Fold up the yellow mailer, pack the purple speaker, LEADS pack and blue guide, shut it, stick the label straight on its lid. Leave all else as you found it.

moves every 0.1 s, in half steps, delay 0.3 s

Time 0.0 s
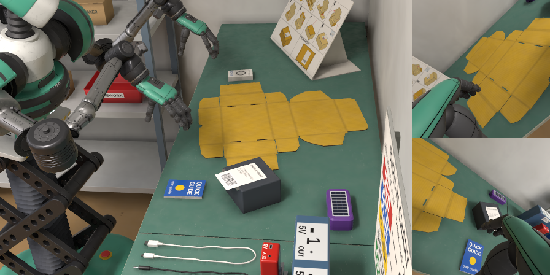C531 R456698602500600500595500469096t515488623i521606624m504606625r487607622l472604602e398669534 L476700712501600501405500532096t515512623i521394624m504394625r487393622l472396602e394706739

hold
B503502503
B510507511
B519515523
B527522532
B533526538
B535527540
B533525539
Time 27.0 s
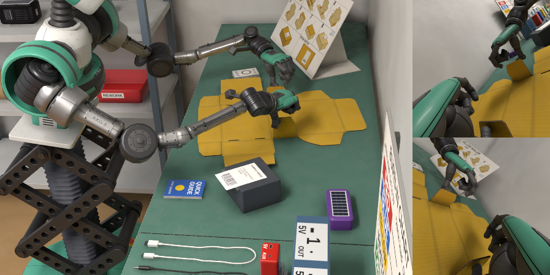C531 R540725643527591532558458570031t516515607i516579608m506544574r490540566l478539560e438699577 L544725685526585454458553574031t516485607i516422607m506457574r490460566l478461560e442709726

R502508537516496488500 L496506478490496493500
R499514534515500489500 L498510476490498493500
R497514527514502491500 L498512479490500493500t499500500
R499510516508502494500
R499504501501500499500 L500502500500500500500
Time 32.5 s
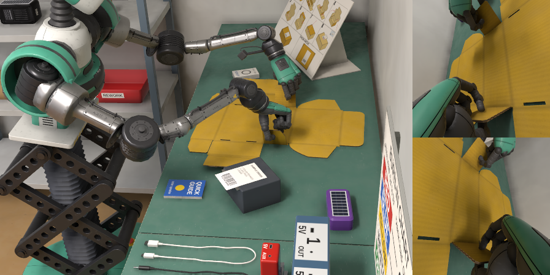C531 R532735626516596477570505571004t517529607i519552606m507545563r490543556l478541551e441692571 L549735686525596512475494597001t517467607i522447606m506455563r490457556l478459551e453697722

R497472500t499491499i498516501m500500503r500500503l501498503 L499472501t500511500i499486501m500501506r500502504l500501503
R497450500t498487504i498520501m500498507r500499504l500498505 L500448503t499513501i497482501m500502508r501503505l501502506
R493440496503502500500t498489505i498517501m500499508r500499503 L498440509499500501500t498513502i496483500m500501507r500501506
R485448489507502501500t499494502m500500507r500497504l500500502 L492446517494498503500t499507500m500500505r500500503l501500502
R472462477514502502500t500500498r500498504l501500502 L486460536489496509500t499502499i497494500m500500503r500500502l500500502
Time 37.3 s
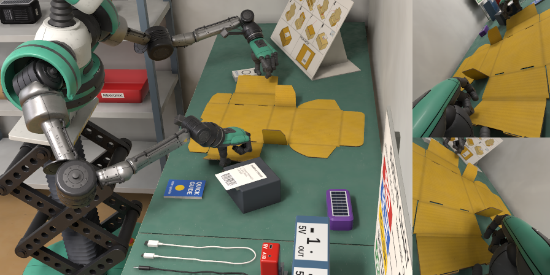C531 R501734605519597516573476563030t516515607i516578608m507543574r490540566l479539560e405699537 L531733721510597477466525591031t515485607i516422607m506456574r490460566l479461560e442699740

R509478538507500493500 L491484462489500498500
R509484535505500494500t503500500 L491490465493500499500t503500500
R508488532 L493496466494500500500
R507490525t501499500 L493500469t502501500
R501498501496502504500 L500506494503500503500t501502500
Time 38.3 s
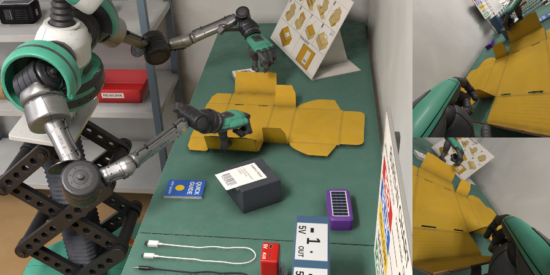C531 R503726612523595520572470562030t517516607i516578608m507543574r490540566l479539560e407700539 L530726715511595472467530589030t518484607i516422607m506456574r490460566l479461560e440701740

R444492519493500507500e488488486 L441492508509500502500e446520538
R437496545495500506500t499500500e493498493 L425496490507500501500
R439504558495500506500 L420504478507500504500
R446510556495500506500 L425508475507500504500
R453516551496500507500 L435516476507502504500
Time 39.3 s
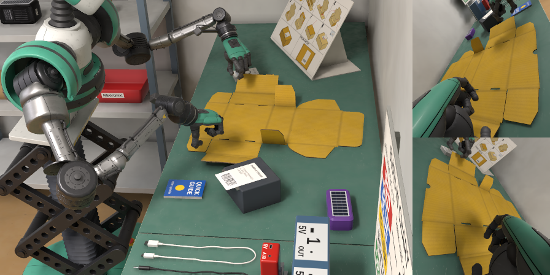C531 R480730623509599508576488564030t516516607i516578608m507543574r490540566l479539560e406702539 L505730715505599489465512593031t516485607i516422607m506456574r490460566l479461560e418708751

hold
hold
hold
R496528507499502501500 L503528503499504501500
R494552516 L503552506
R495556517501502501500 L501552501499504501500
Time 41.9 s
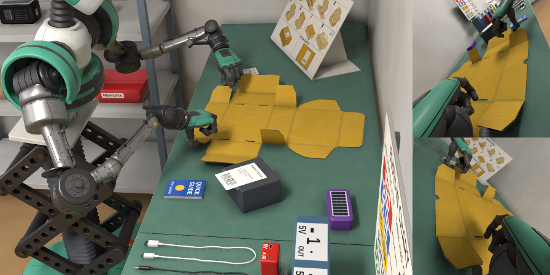C531 R479731634524595519573469561031t515515607i516578608m507543574r490540566l479539560e401708543 L500731708511595470469532590030t514484607i516422607m506456574r490460566l479461560e411713747

R512486541508502491500t505499500 L491492459487500499500t504502500
R510492542508502491500 L488494459489500498500t503504501
R510496542508502491500t503497501 L487498458487500496500t502505501
R510500542509500490500t502496501 L487502458486498495500t501506501
R507502542511500488500t500494501 L487506458484498496500t501507501
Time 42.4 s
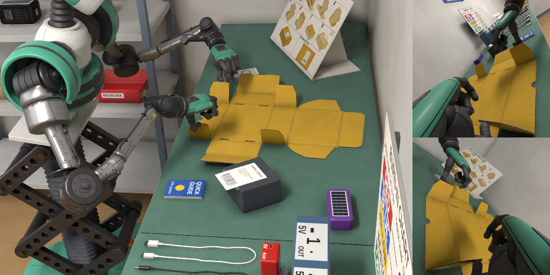C531 R482724644532591527570458558026t518520606i516578608m507543574r490540566l479539560e404712549 L497724699514591461470542586025t518480605i516422607m506456574r490460566l479461560e409716745

R507500542512500484500t499496501 L487500458481500494500t499504501
R507502539512500484500t498497500 L487504461480500492500
R506508538512500484500t498498500 L487510464480500492500t498502500
R507514534514500485500t498499500 L489514468481500494500
R505518530512502487500t498500500 L489516471483500495500t498500499
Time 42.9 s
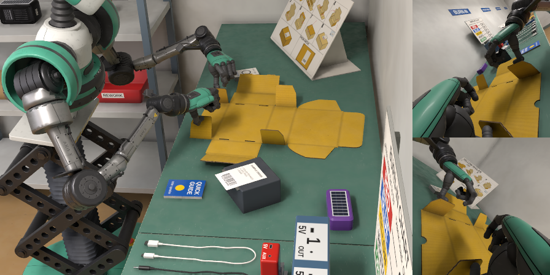C531 R484724654540585533565448555031t519515607i516578608m507543574r490540566l479539560e403717556 L495724689517585450472553580032t519486607i516422607m506456574r490460566l479461560e405720740

R503500514505502494500t498500499 L494500486493500499500
R500464492496500504500t498501499e525482488 L503466508507500504500t499499499
R500444470488500513500 L515444528519500506500
R503452459484500518500 L524452533523500508500t500499499
R508468456485500519500t501500500 L528468531523500508500t500499500
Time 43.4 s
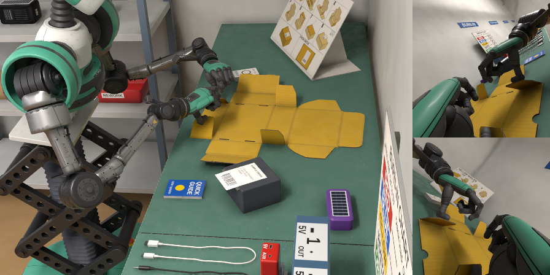C531 R486723660547579539561439550031t515514607i516578608m507543574r490540566l479539560e401721562 L493724683520579442473561575032t516486607i516422607m506456574r490460566l479461560e401724735

R511470456485500519500t501500500 L532470533520500508500
R510476466489500515500 L525476526516500506500
R503486481493500507500 L512486514509500502500
L502496504
hold
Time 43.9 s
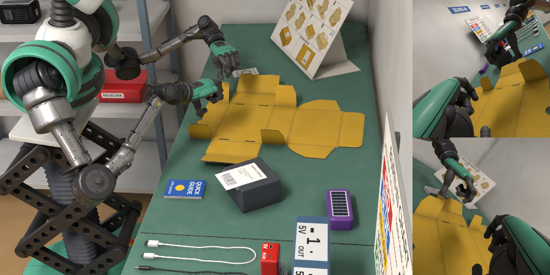C531 R487714649535589529569455557031t516515607i516578608m507543574r490540566l479539560e411712554 L499715692514589457470545584030t516484607i516422607m506456574r490460566l479461560e413715744

hold
R502504469502516510500 L518504528503482508500
R502508436504534517500 L538506556508466515500
R501512416504544520500 L548508574509456519500
R499514418504546520500 L547510573509458519500e510486512
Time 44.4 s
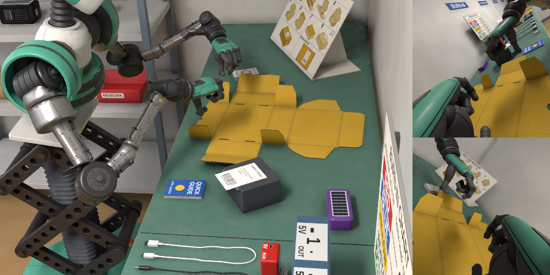C531 R487714648534590528570457557031t516515607i516578608m507543574r490540566l479539560e412711554 L500715693514590458470544585030t516484607i516422607m506456574r490460566l479461560e413715744

R499518418505544521500 L545516572506458520500e512488511
R501524416505542521500 L547520570505460518500
R501530416506538520500 L545526572505462518500
R499532418505536518500e466492474 L544528570505464518500
R499538418506534517500e462490473 L541534571502466518500
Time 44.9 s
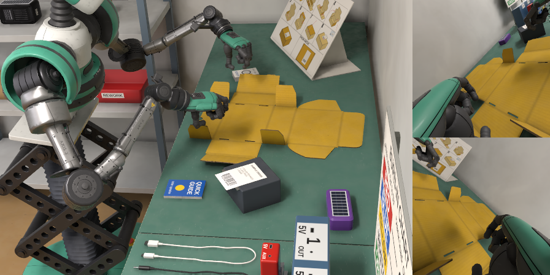C531 R487718628526594521592469525031t516515607i516578608m507543574r490540566l479539560e404713550 L511718711511594469435531570030t516484607i516422607m506456574r490460566l479461560e415711748

R500542421508532515500e458490475 L538538568501468517500
R498548428510528512500 L535540562498472514500
R497550438513524509500 L530540553495476514500
R498552455516516506500 L521542536491484513500
R499552472518510501500 L514540521485490511500
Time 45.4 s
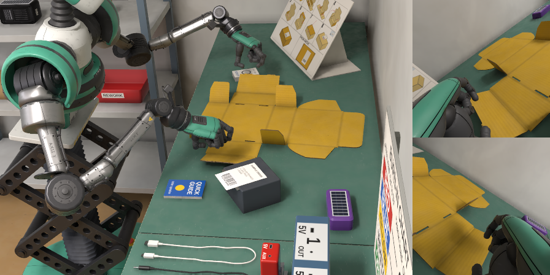C531 R486727607518596521598483495031t516515607i516578608m507543574r490540566l479539560e394711544 L522727728504596473414517548030t516484607i516422607m506456574r490460566l479461560e420707750

R500550489521504498500 L505540507480494506500
R501548499521502495500 L500536500479496505500
R503530506515500495500 L498524493486500503500
R503512511 L498508490
R502504513500500500500 L498502487
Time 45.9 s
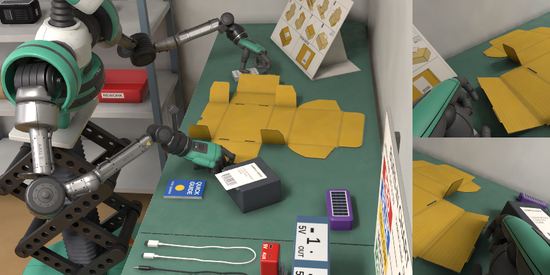C531 R486740600518592534598487483031t516515607i516578608m507543574r490540566l479539560e383711541 L525737734498592461408513537030t516484607i516422607m506456574r490460566l479461560e424707748

R502502515 L497502486
R504492517 L497496486
R504482517i500501500 L495490487
R505470518 L495488487
R507472522 L495490485
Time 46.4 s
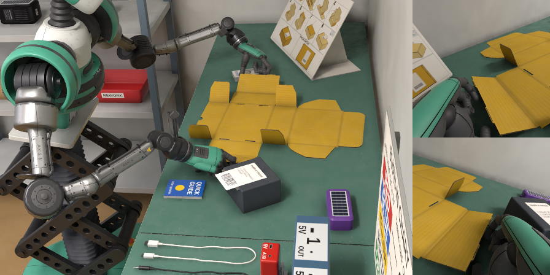C531 R487742603519591538597487482030t516515607i516578608m507543574r490540566l479539560e382713543 L524739731496591458408513537030t516484607i516422607m506456574r490460566l479461560e424709746

R508484529 L495498476
R510500536 L493508469
R509510535 L492516468
R507514531 L492516473
R507514525 L492514476
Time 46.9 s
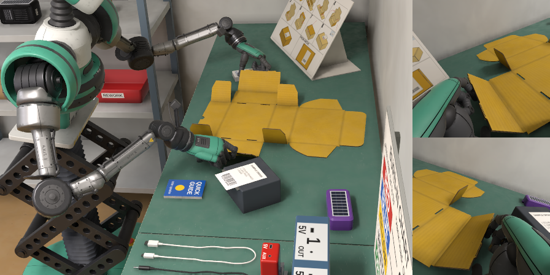C531 R489737608520590538597486481031t516515607i516579607m507543574r490540566l479539560e386715547 L523738726497590457408514536030t516484607i516422607m506456574r490460566l479461560e422710745

R508514524 L493514478
R504510517i500499500 L497508486
hold
L499500499
hold
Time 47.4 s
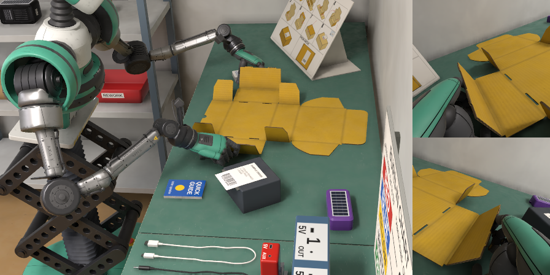C531 R490740614520590538597486481031t516515607i516579607m507543574r490540566l479539560e388718552 L521741720497590457408514536030t516484607i516421607m506456574r490460566l479461560e420712744

R500500500
R510500507 L506500497
R529500516 L517500491
R535498521500498500500 L519500488500498500500
R523498516 L512500487
R508498512 L501498487
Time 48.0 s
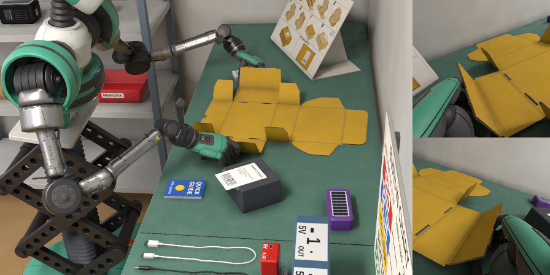C531 R491741616520590538597487482031t516515607i516578607m507543574r490540566l479539560e389719553 L522741720497590457408514536030t516484607i516421607m506456574r490460566l479461560e420713744

R502498510 L497496486
R502492510e511500502 L495492487
R502484510e516498501 L495486487501502501500i500501501
R503476511 L495478487
R502472513 L497474486
